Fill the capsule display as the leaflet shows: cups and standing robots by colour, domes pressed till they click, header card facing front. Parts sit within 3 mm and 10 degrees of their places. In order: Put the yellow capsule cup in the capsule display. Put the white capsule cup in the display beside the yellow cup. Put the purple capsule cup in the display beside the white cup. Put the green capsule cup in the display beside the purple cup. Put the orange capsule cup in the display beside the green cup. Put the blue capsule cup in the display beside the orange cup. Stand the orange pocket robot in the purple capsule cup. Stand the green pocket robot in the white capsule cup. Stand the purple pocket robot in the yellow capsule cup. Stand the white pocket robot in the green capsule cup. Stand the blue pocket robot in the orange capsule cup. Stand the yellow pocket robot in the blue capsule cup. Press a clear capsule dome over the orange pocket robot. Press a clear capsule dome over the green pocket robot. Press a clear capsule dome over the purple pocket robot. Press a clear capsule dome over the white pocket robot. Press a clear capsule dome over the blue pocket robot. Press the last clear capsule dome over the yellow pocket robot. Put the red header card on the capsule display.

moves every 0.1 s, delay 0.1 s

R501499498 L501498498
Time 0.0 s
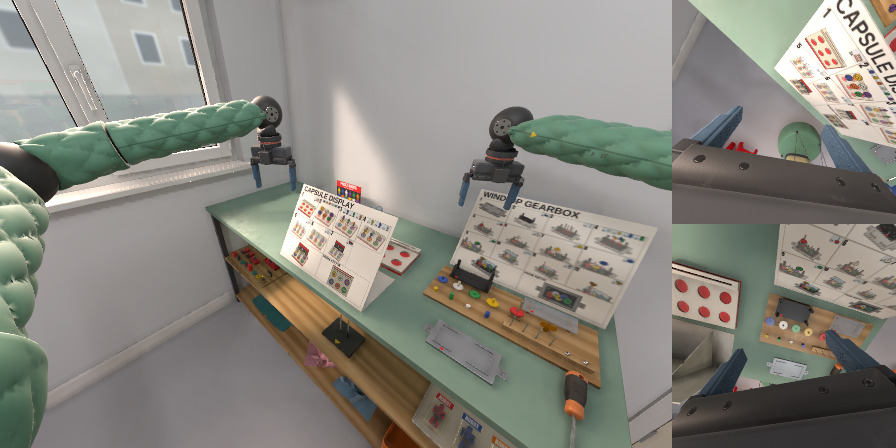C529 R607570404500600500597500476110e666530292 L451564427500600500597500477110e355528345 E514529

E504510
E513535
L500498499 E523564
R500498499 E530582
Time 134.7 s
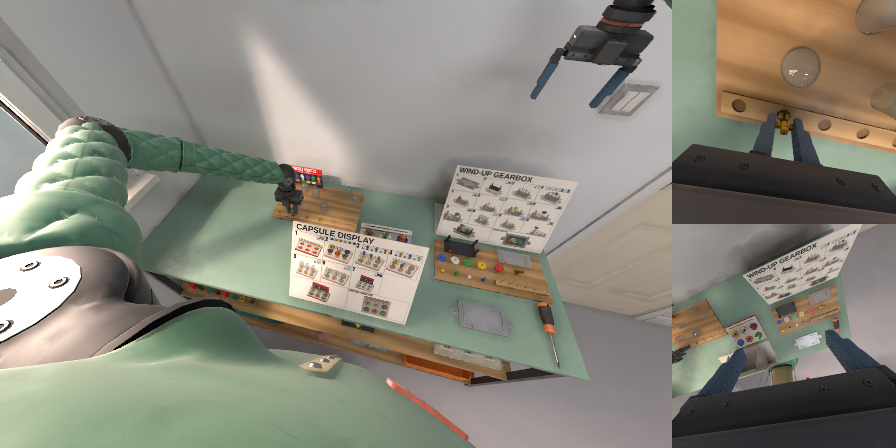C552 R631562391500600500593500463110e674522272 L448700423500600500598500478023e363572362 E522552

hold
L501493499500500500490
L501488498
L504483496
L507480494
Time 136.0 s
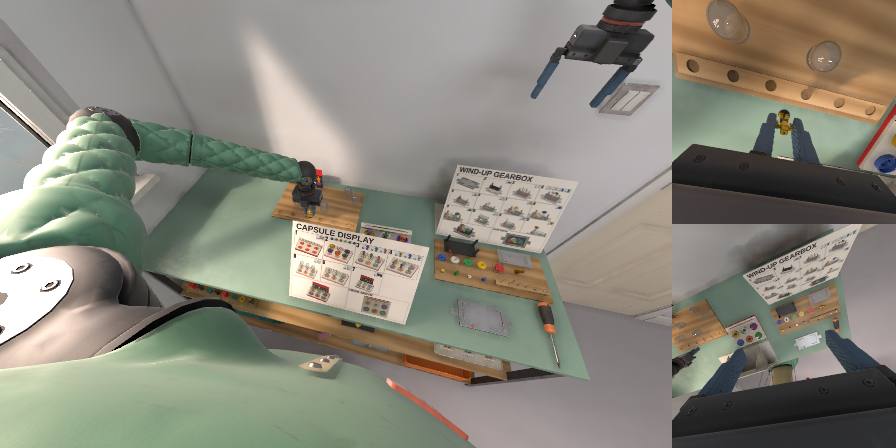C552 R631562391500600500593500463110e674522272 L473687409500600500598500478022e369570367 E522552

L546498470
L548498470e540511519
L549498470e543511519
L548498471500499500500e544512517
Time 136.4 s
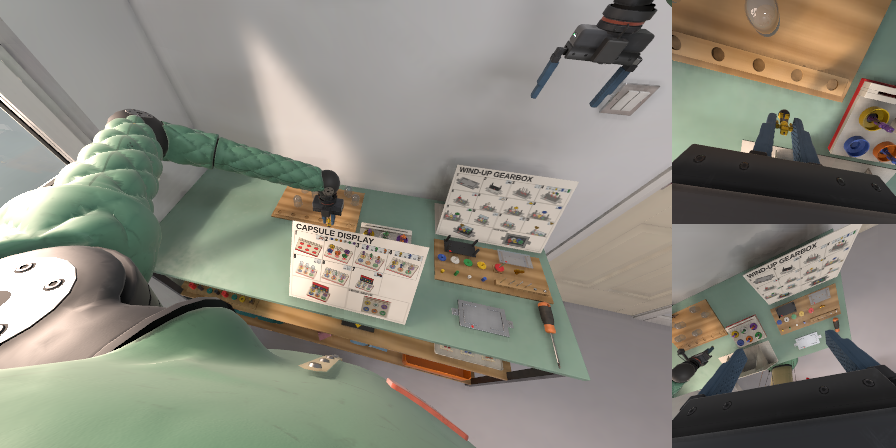C552 R631562391500600500593500463110e674522272 L493687396500600500598500478022e382574374 E522552

L547499471e544514515
L547499471e545514514
L542501474e543515511
L537503477e541513509
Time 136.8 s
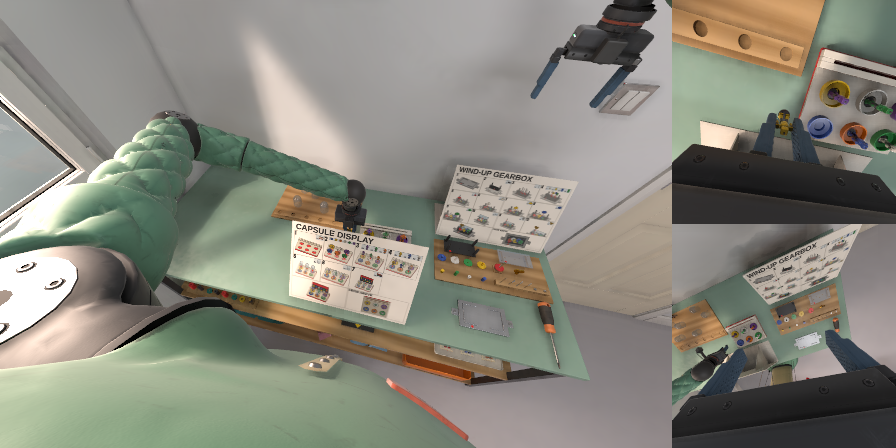C552 R631562391500600500593500463110e674522272 L514687384500600500598500479022e399578380 E522552

L530505481
L521505485
L513504490
L506503495
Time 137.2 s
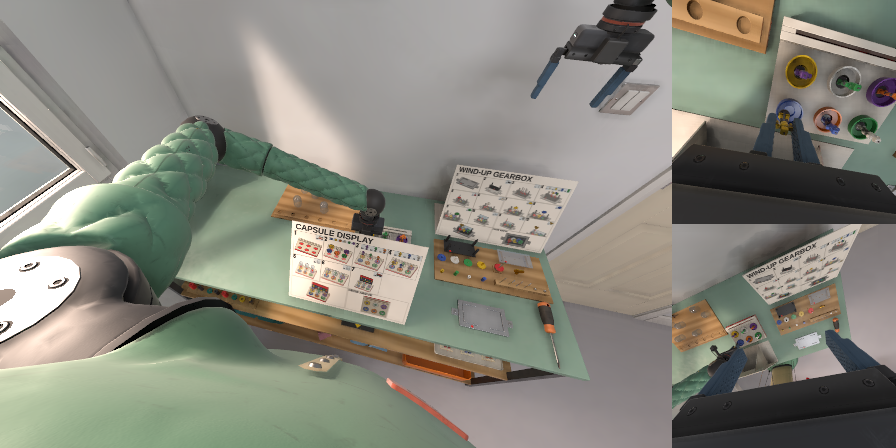C552 R630562391500600500593500463110e673522272 L528689376500600500598500479022e412584383 E522552

L502502498
hold
hold
hold
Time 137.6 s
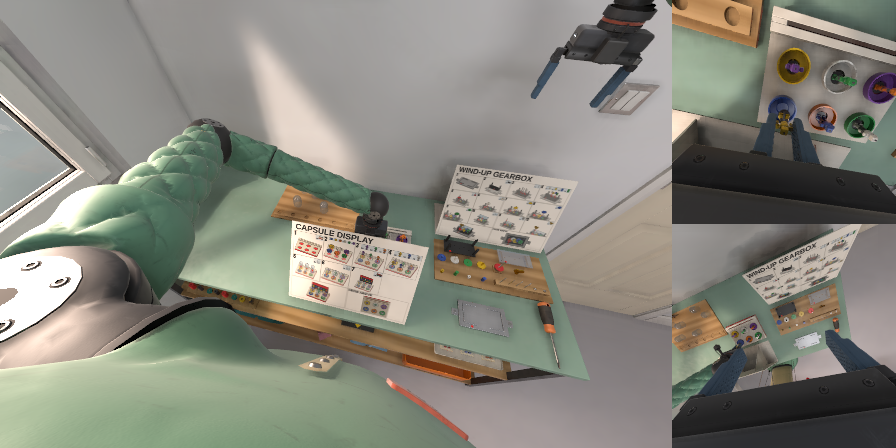C552 R630562391500600500593500463110e673522272 L529691375500600500598500479022e413584383 E522552

hold
hold
hold
L497499500
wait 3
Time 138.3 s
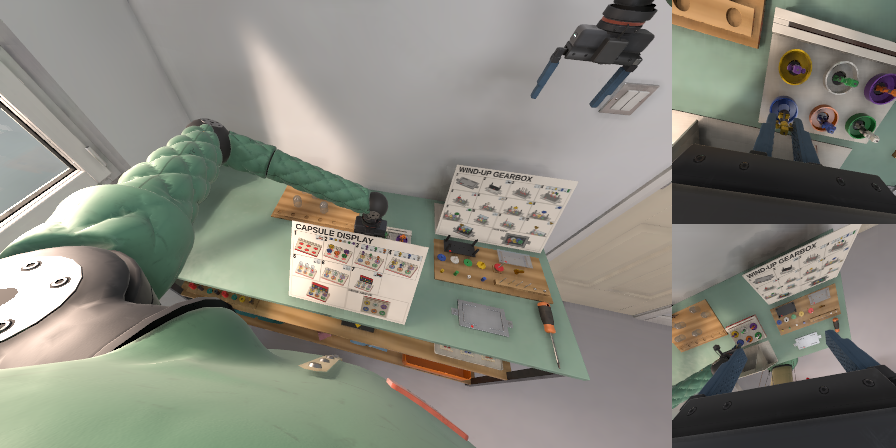C552 R630562391500600500593500463110e673522272 L529691375500600500598500479022e413584383 E522552

L499501499
L498503499
L498506499
L499509499
L499510499
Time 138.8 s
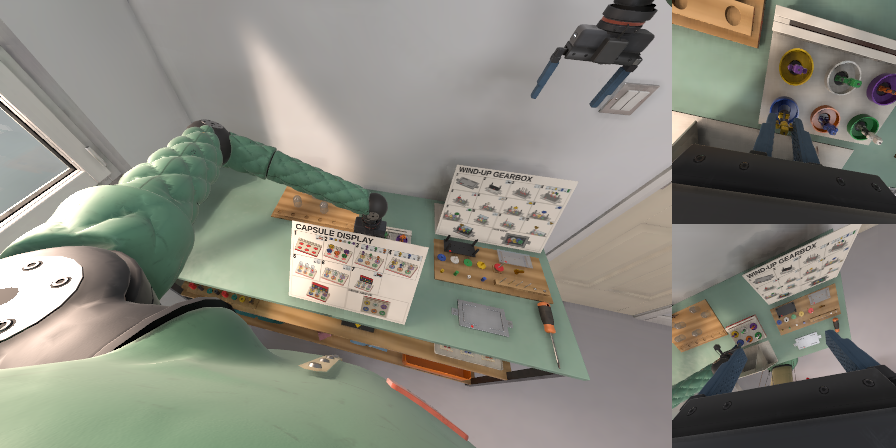C552 R630562391500600500593500463110e673522272 L528692375500600500598500479022e413585383 E522552

L499510499
L499507499
L499504499
L499501499
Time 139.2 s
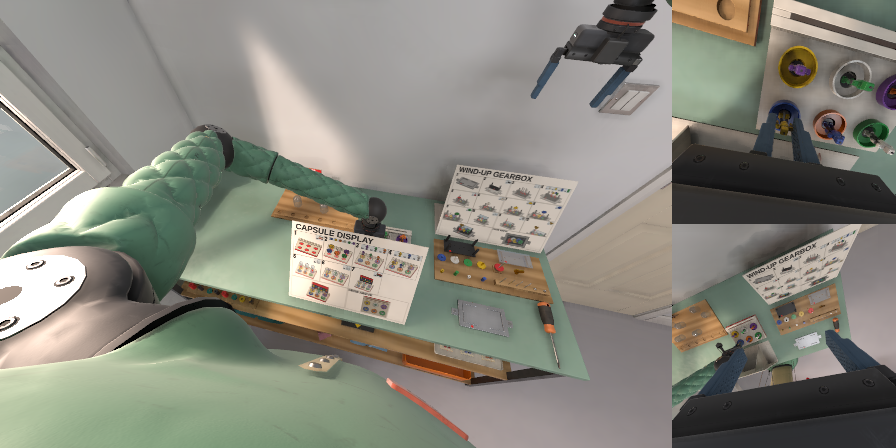C552 R630562391500600500593500463110e673522272 L528697375500600500598500479022e414588382 E522552

hold
hold
L499500499500500500515
hold
hold
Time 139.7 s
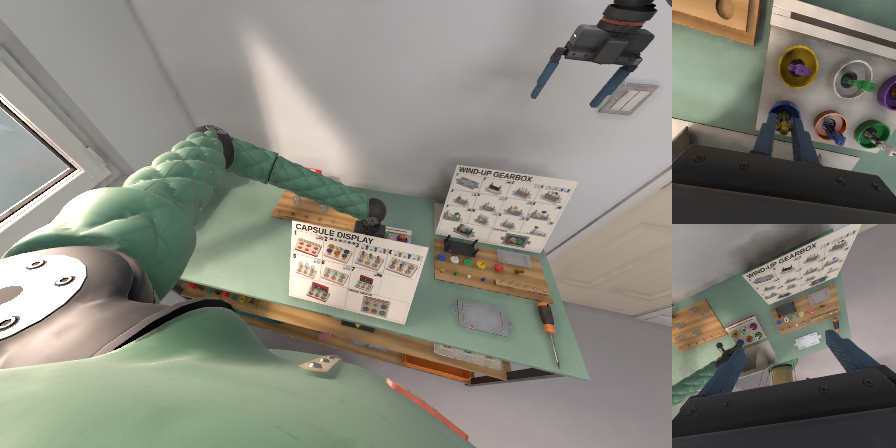C552 R631562391500600500593500463110e673522272 L528697375500600500598500479022e414588382 E522552

hold
L499495499
L499491499e505494503
L499484501e502492503
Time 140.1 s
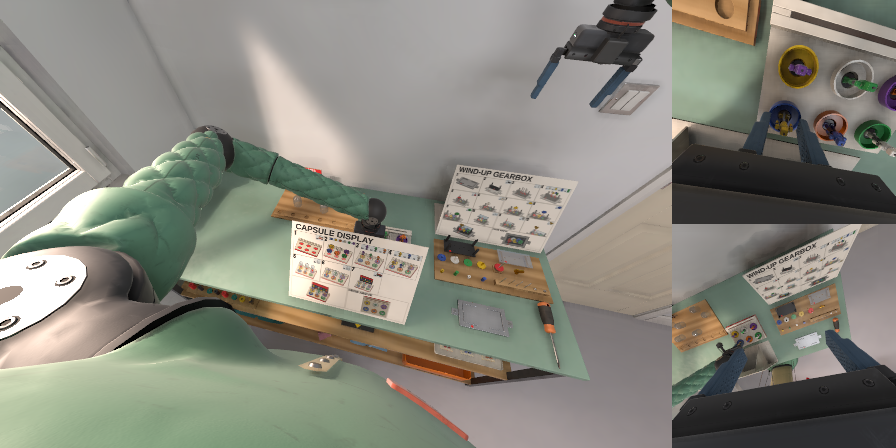C552 R630562391500600500593500463110e673522272 L528697375500600500598500479037e414588382 E522552

L500475503e500490503
L500471509e500486504
L501470518
L502473529
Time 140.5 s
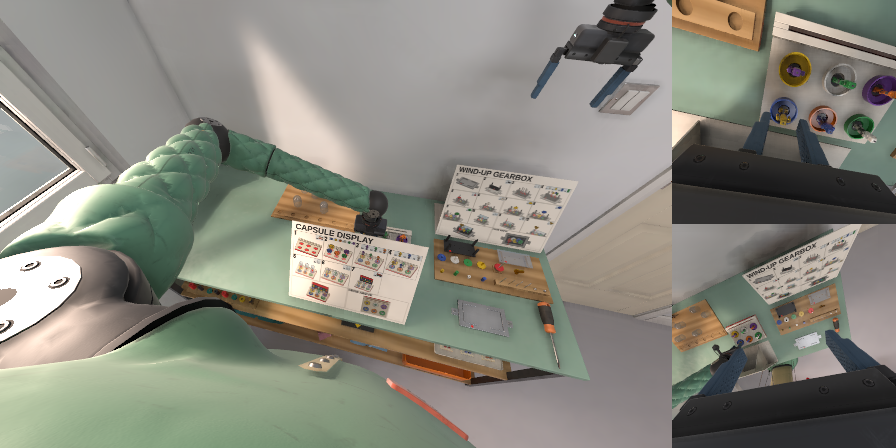C552 R630562391500600500593500463110e673522272 L529688377500600500598500479037e412582383 E522552

L503480539
L504487548500500500514e511493504
L505491553e517494505
L504494554e517498504
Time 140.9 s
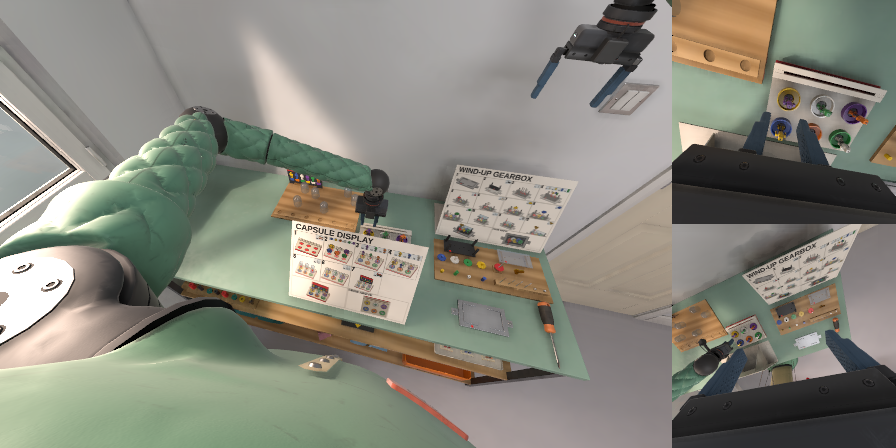C552 R631562391500600500593500463110e674522272 L530680393500600500598500479043e413577385 E522552

L500496554e516502503
L494500553e514504502
L488503552e512505501
L483507549e510507500
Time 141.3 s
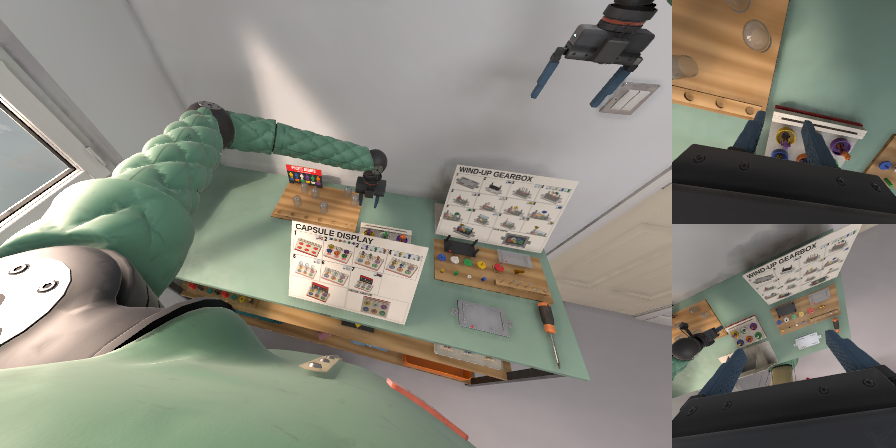C552 R630562391500600500593500463110e673522271 L530679417500600500598500479051e416575386 E522552

L477510549
L475512547
L474512547
L477511541
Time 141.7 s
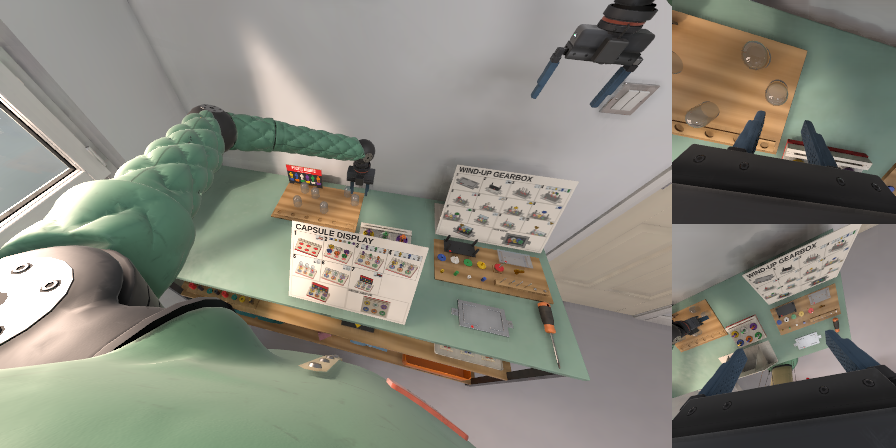C552 R630562391500600500593500463110e674522271 L522683438500600500598500479051e417577385 E522552

L480510534e518511501
L486506525
L490502517
L494501508
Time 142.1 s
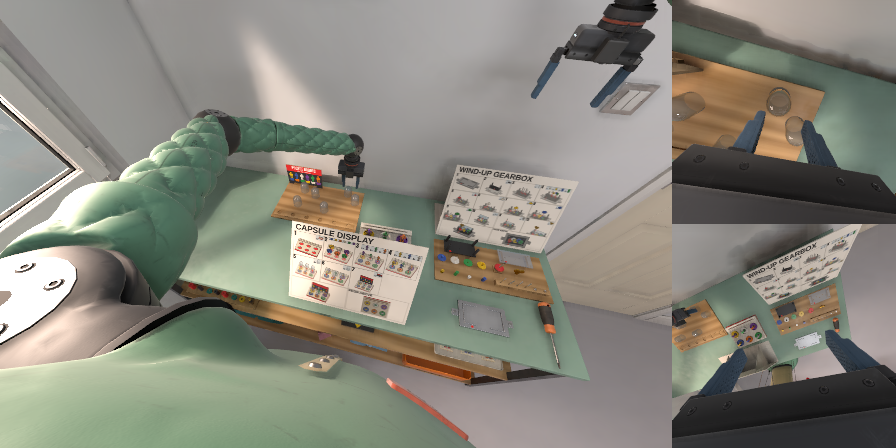C552 R630562390500600500593500463110e674522271 L514688454500600500598500479051e419580385 E522552

hold
hold
hold
hold
hold
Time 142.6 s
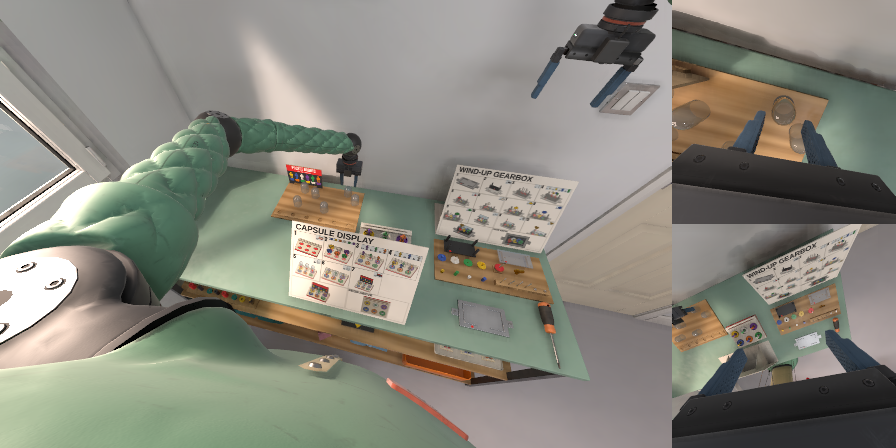C552 R630562390500600500593500463110e674522271 L513689456500600500598500479051e419580385 E522552

hold
hold
L500498498
hold
L500498499
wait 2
L499502499
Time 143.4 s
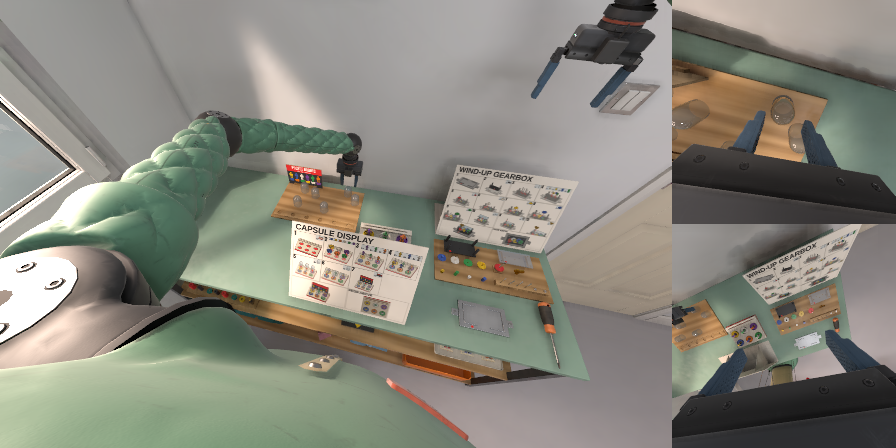C552 R630562390500600500593500463110e674522271 L513689456500600500598500479051e419580385 E522552

L498506499
L498512499
L499516499
L500518498
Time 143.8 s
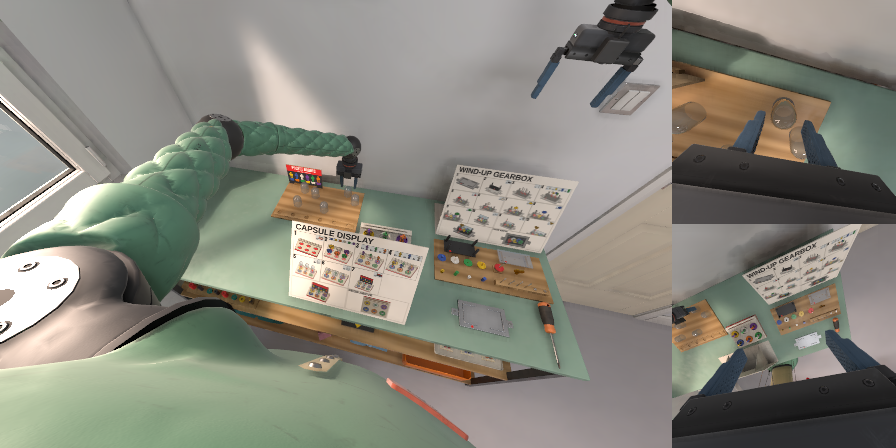C552 R630562390500600500593500463110e674522271 L512694456500600500598500479051e421584384 E522552

L500517499
L499513499
L498509499e518510500
hold
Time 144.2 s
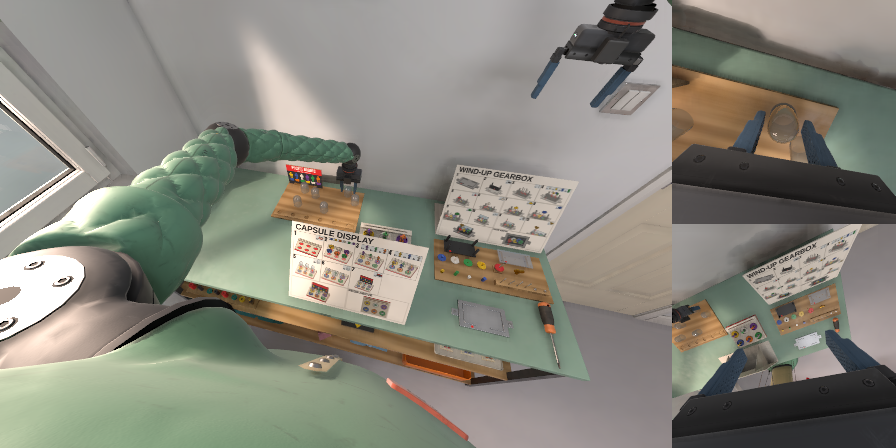C552 R630562390500600500593500463110e673522271 L512700456500600500598500479051e423587384 E522552

hold
hold
L499499499500500500485
hold
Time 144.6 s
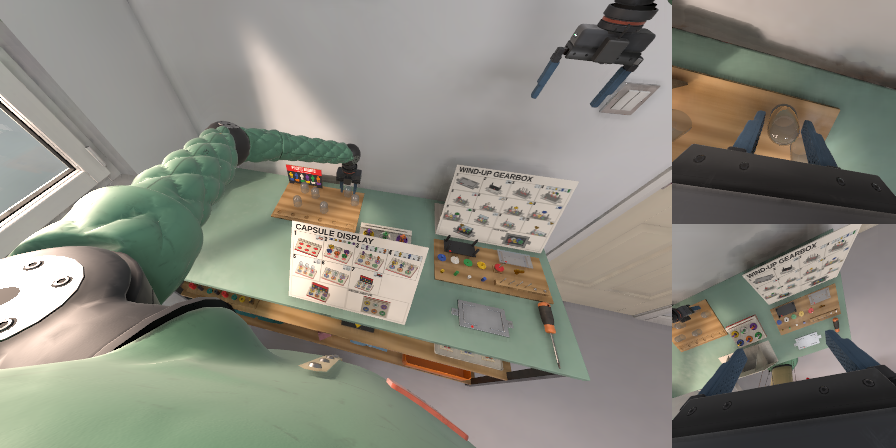C552 R630562390500600500593500463110e674522271 L512700456500600500598500479051e423587384 E522552

hold
L500498499
hold
L500498499500500500497
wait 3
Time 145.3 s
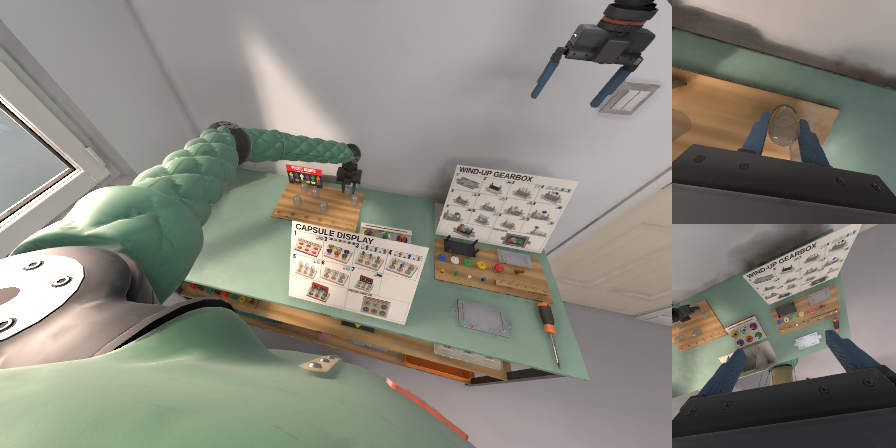C552 R630562390500600500593500463110e674522271 L513701456500600500598500479038e424587384 E522552

L499494499
L499488499
L499479498
L500472496
L504467493
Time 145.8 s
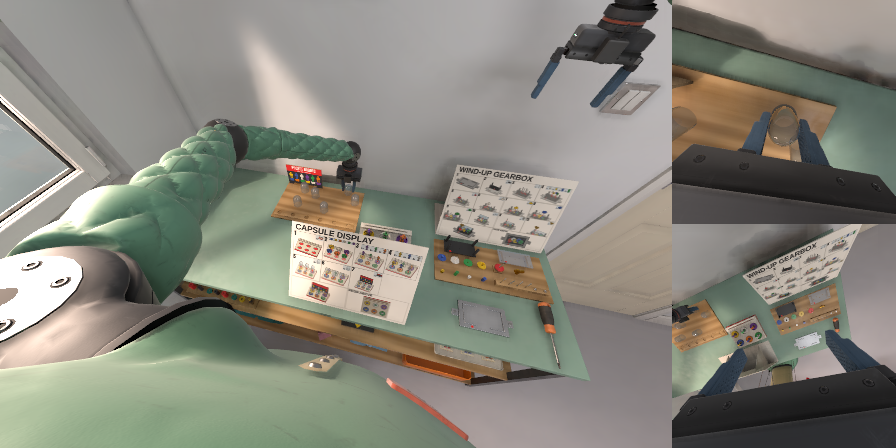C552 R630562390500600500593500463110e674522271 L513695455500600500598500479038e420583384 E522552

L510466487e505488504
L516471477e507489504
L520478471e509493503
L526488463
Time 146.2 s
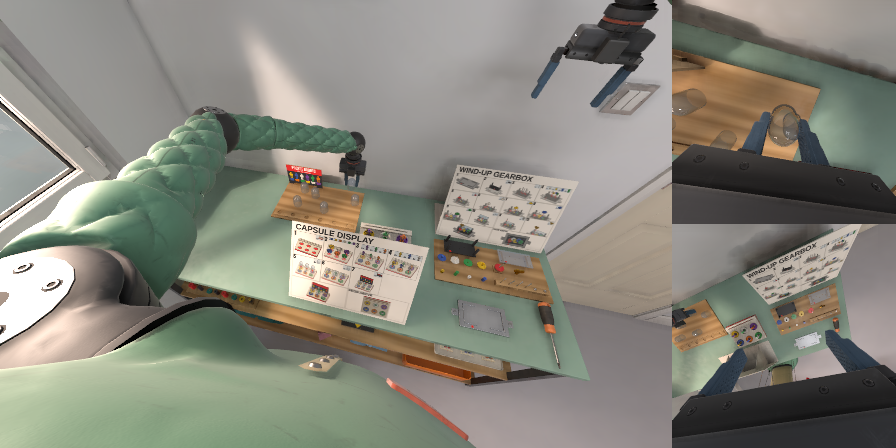C552 R630562390500600500593500463110e674522271 L518682449500600500598500479038e418576386 E522552

L531493458
L533497454e521505502
L534497453e523505502
L535498453e526507502
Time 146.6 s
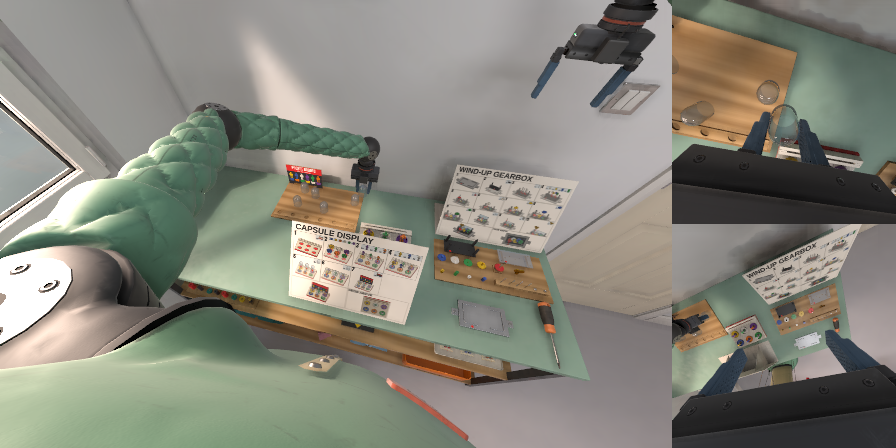C552 R630562391500600500593500463110e674522271 L529680434500600500598500479038e421576386 E522552

L534498452e529509502
L533498453e528509501
L533498454e531508501
L532498455
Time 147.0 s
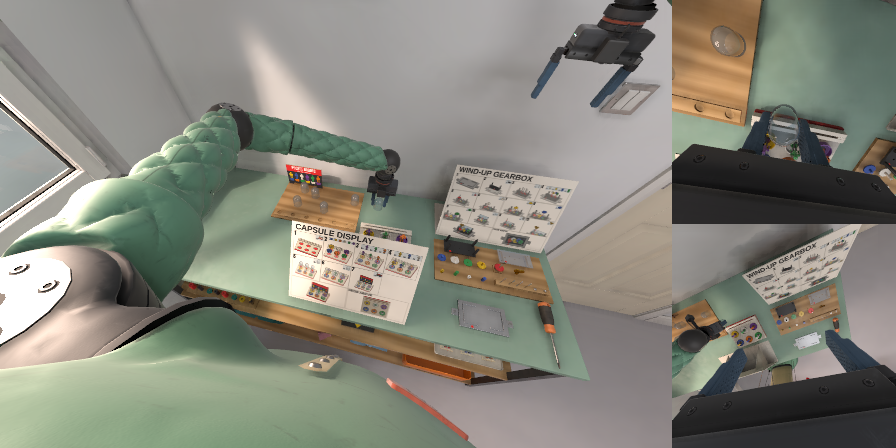C552 R630562391500600500593500463110e673522271 L544680414500600500598500479038e429577387 E522552

L533498455
L530501458
L527503462e532510498
L520504470
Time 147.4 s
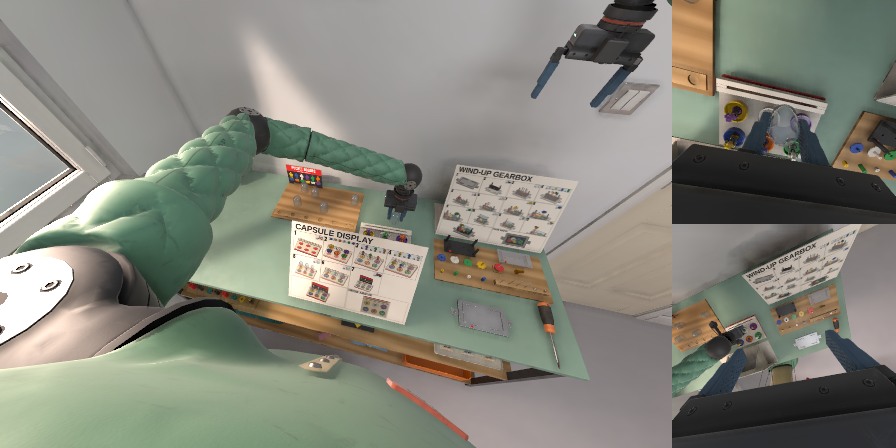C552 R630562391500600500593500463110e673522271 L558680395500600500598500479038e440580387 E522552

L515504478
L508504486
L504503492
L500502497
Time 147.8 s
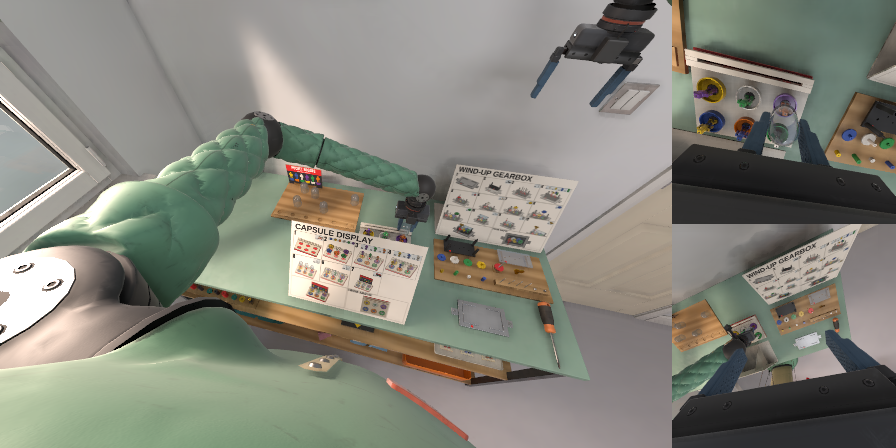C552 R630562391500600500593500463110e673522272 L566682385500600500598500479038e447582387 E522552

hold
hold
hold
hold
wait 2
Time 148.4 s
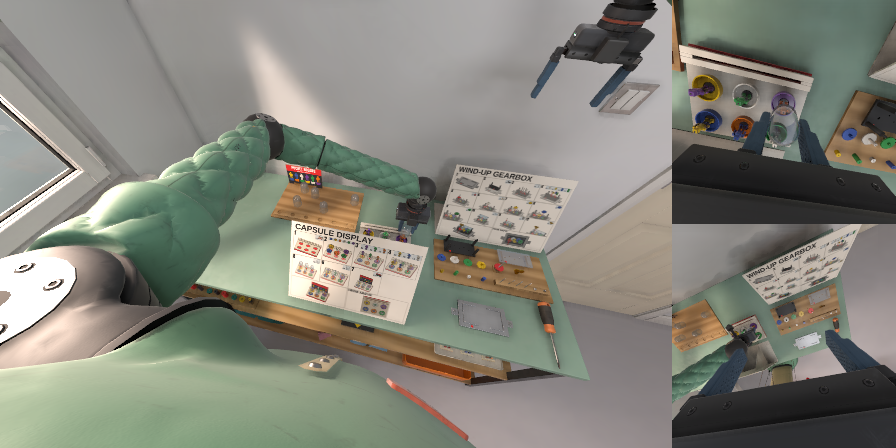C552 R630562391500600500593500463110e673522272 L566683385500600500598500479038e447583387 E522552

L498498500
hold
hold
L498499499
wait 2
L499502499
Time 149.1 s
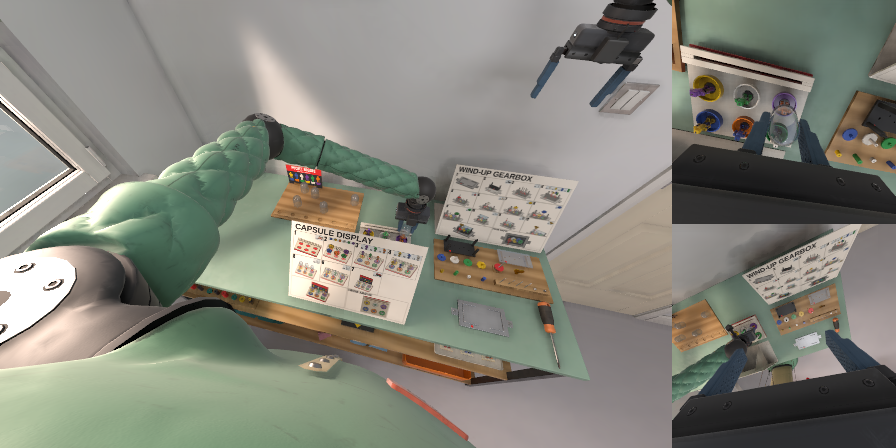C552 R630562391500600500593500463110e673522272 L566683385500600500598500479038e447583387 E522552

L499506499
L499512499
L499516499500500500490
L499520499500500500490e509514495
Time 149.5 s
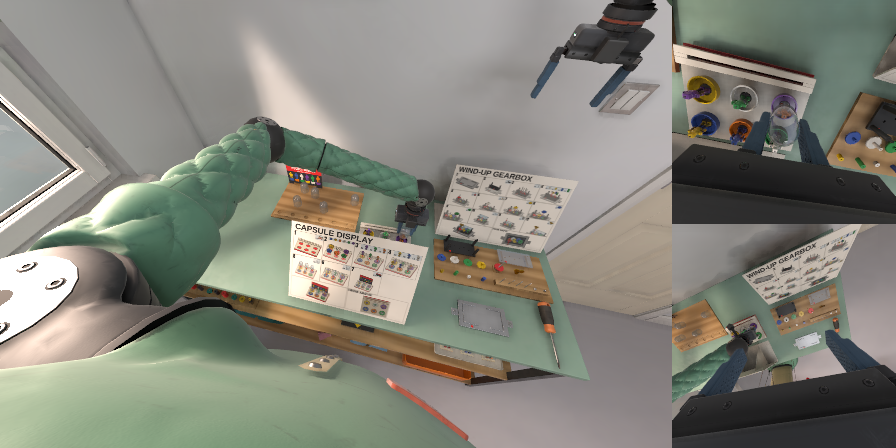C552 R630562391500600500593500463110e673522272 L566687385500600500598500479038e447585386 E522552

L499521500501500500490e511513495
L499519500e510513495
L499516499e509513495
L499511499e507511496
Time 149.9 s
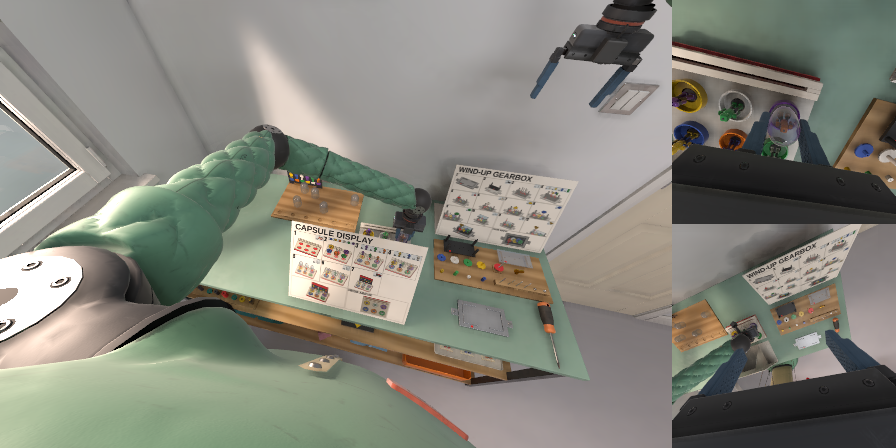C552 R630562391500600500593500463110e673522272 L566697385499600500598501479039e450589385 E522552

L498510499e507510496
L498511499e507511496
L498512499e506511496
Le506511496
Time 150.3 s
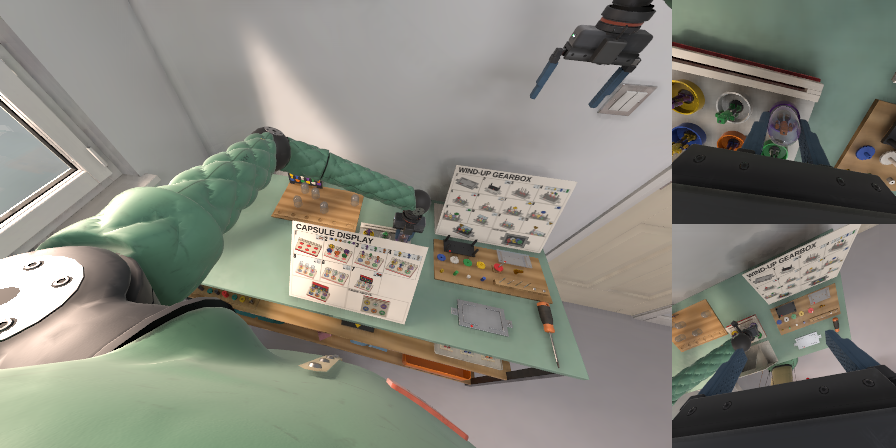C552 R631562391500600500593500463110e673522273 L567697386500600501598501479039e451591385 E522552

hold
hold
L497512498
hold
hold
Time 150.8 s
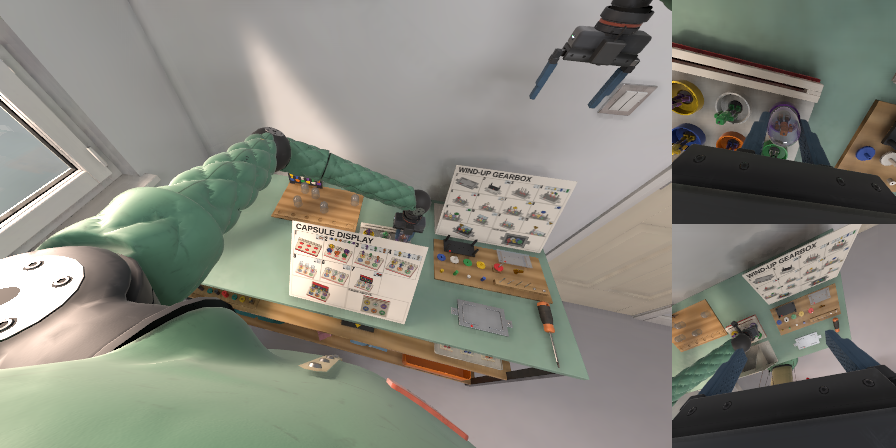C552 R631562392500600500593500463110e673523273 L567697386500600501598500479039e451591385 E522552

L497510498
L497508498
L497505498
L497502498
L497499498
L497496498
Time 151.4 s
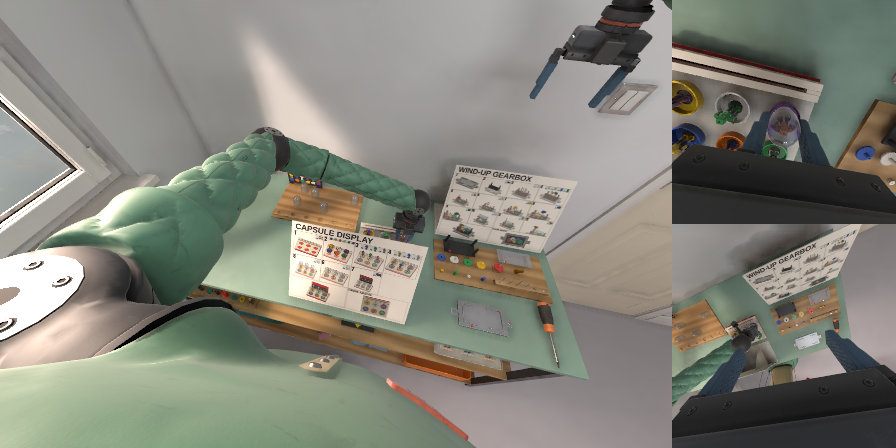C552 R630562391500600500593500463110e673522272 L566697385500600501598500479039e450591385 E522552

L498495498
L498494499
hold
L499497499
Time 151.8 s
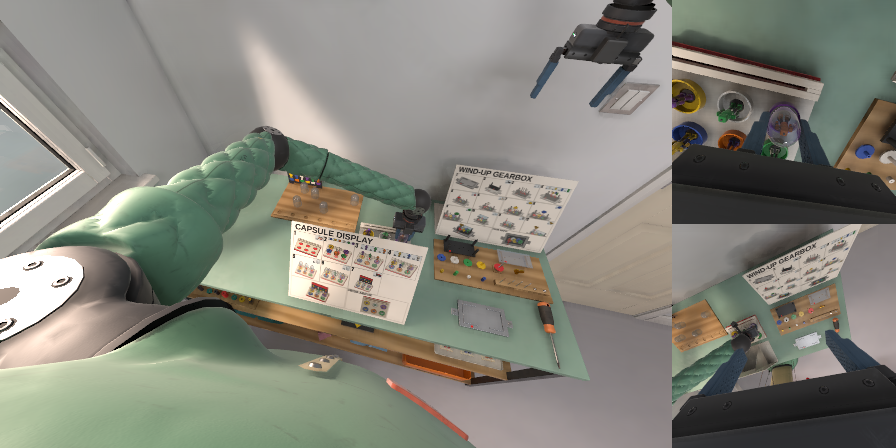C552 R630562391500600500593500463110e673522271 L566696385499600500598501479039e449590384 E522552

hold
hold
hold
hold
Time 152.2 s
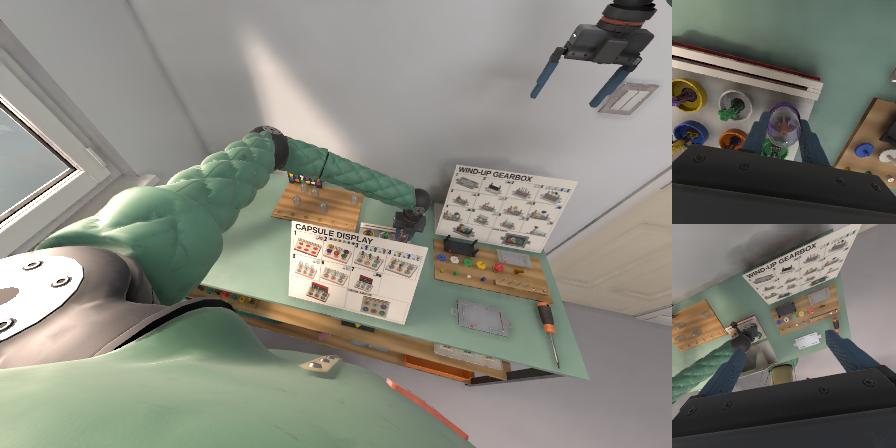C552 R630562391500600500593500463110e673522272 L566696385499600500598501479039e449590384 E522552

hold
L499500499
L499502499
L499503499
L498502500500500499512
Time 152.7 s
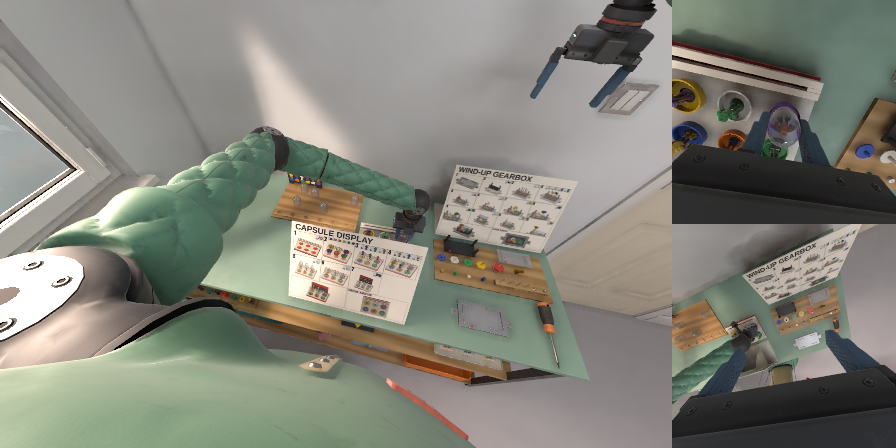C552 R630562391500600500593500463110e673522272 L566697385499600500598501479039e450590384 E522552

hold
L498499500500500500500
hold
hold
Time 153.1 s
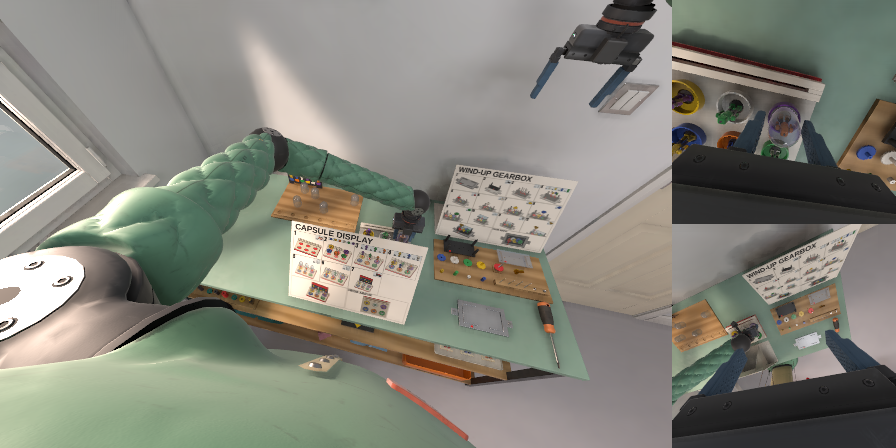C552 R630562391500600500593500463110e673522272 L566697385500600500598500479051e449591384 E522552

L499494499e507499500
L499489499e506496501
L499480500e503493502
L497473500e499490503
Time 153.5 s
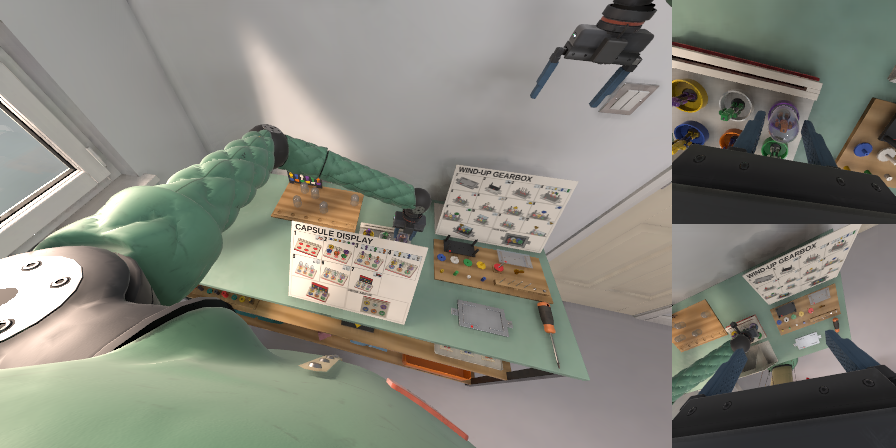C552 R630562391500600500593500463110e673522272 L566693385500600500598500479051e449588385 E522552

L492468504e493487504
L485470509e489487504
L477475515e483487504
L471481520
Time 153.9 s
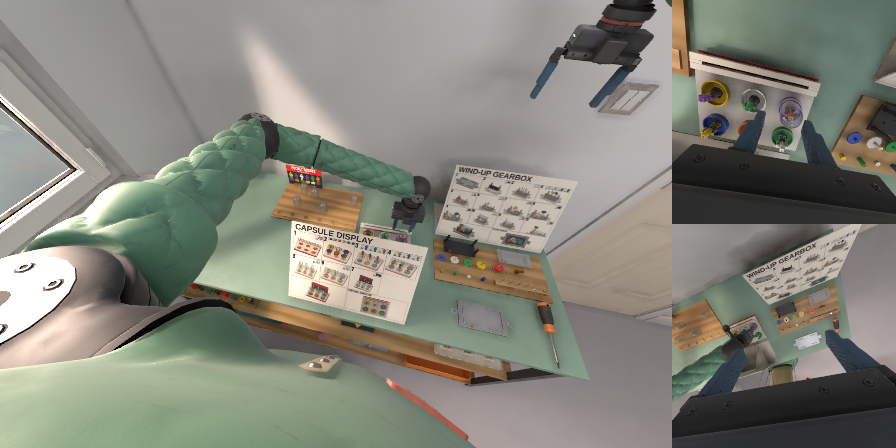C552 R630562391500600500593500463110e673522272 L562682388500600501598500479051e444582387 E522552

L463492525
L458498530e471497499
L454503532e470498498
L453504533e468500496
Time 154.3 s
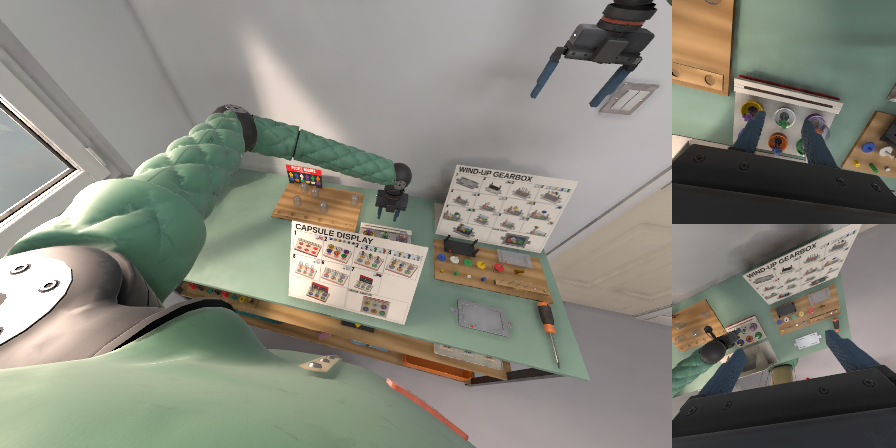C552 R630562391500600500593500463110e673522272 L546680399500600500598500479051e430578387 E522552

L453505533e471502495
L453504533e473500495
L453504533e475500495
L454504532e479502495
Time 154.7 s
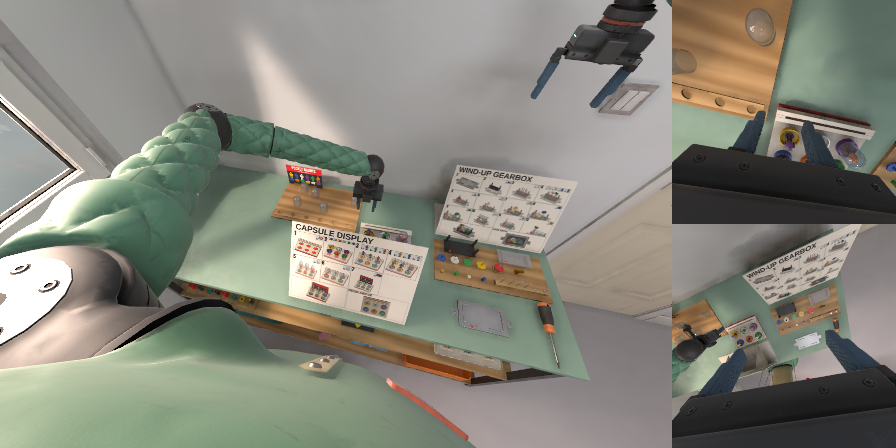C552 R630562391500600500593500463110e674522271 L527682413500600500598500479051e415576385 E522552

L453504533e479502494
L455504532e481502494
L454504532e485503495
L453504533e486503495
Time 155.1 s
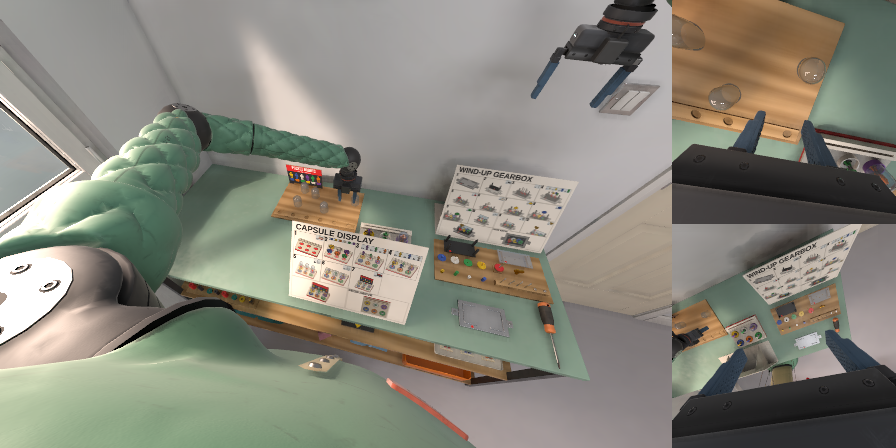C552 R630562391500600500593500463110e674522271 L507684428500600500598500479051e402575382 E522552

L454504533e488504495
L454504532e491504496
L456503530
L460503528
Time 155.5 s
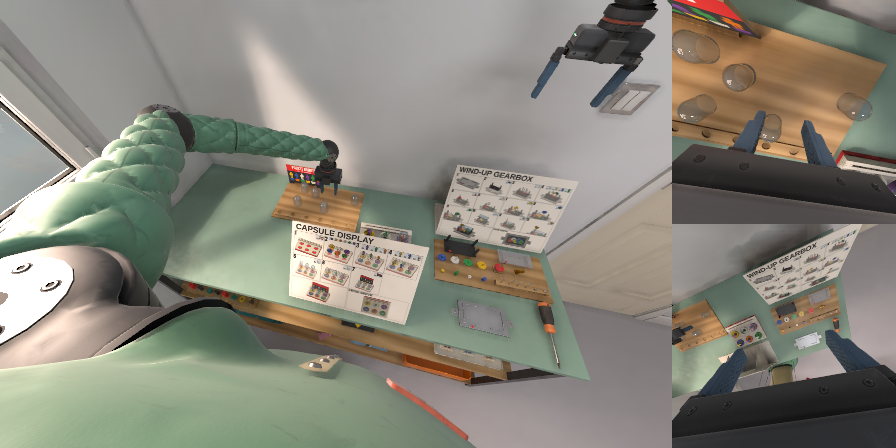C552 R631562391500600500593500463110e674522271 L487687442500600500598500479051e393574379 E522552

L467503523
L473502518
L482500513
L490499507e510503504
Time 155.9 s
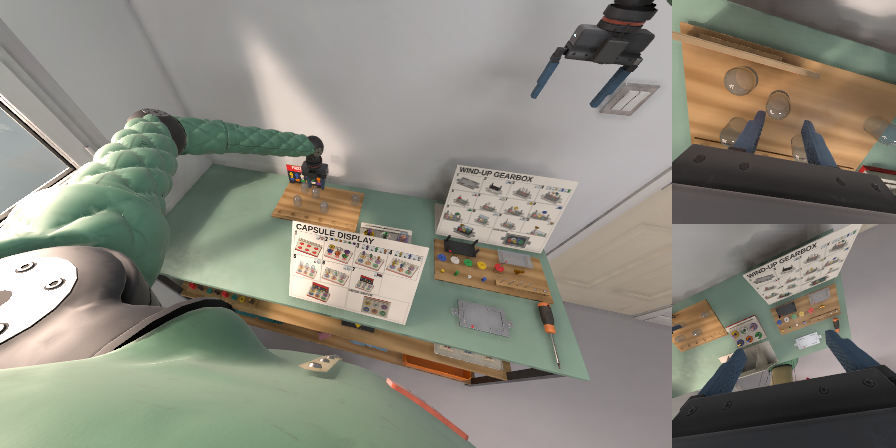C552 R631562391500600500593500463110e674522271 L474689452500600500598500479051e388575376 E522552

hold
L499498500
hold
hold
hold
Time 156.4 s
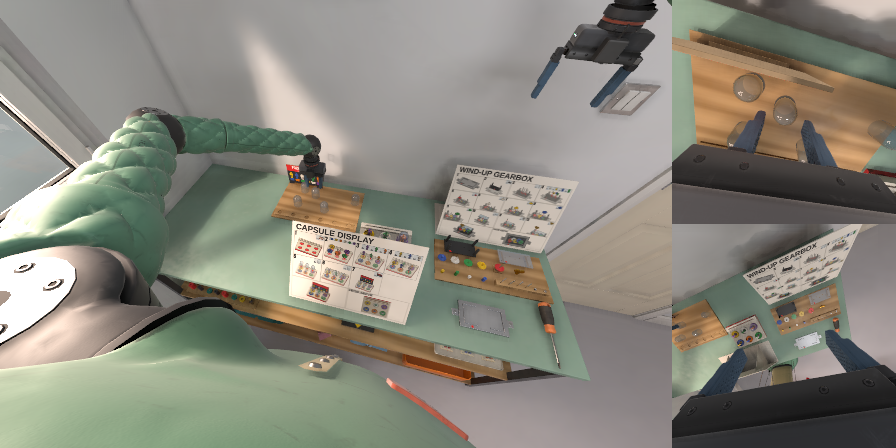C552 R631562391500600500593500463110e674522271 L472689453500600500598500479051e388574376 E522552

hold
hold
L502497498
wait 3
L501502498
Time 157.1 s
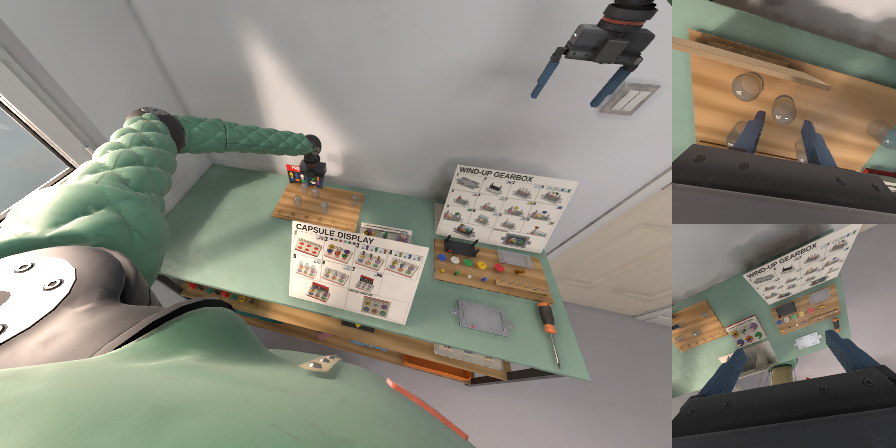C552 R631562391500600500593500463110e674522271 L473688453500600500598500479051e388574376 E522552

L501506498
L501512499
L500515499
L500518499
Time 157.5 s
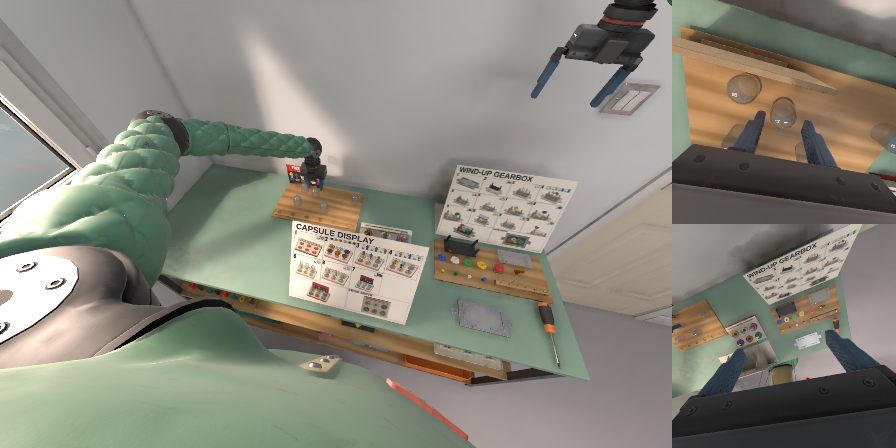C552 R631562391500600500593500463110e674522271 L473693453500600500598500479051e389576377 E522552

L500517499500500500500
L500513499
L500508499
L500503498
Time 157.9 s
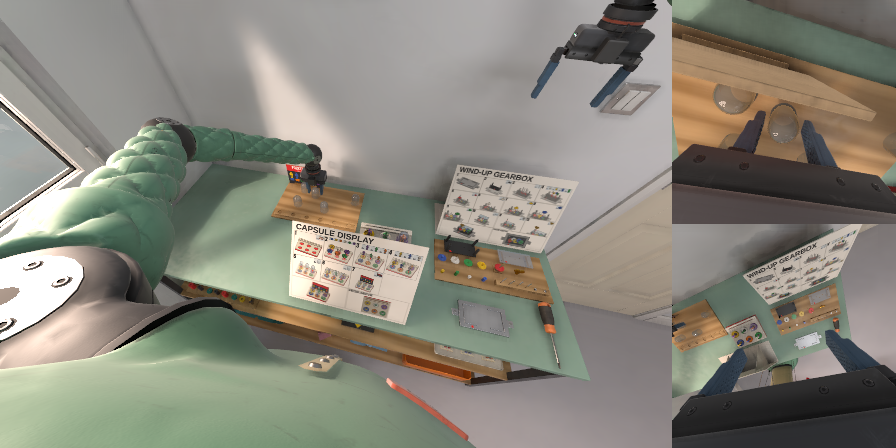C552 R630562391500600500593500463110e674522271 L473700453500600500598500479051e392581376 E522552

hold
hold
L501498499500500500485
hold
